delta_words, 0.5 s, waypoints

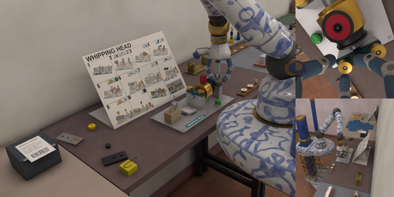R 230 493 1098, 0 100 -1, 27 1 96, 31, tips 0 -24 147, 20 12 147, -20 12 146. Base. Camera 581, -4 45 89, 100 9 0

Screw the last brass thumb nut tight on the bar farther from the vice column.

R right 0 ccw 33 close 30t500518493i478488489m521488489 B500500500
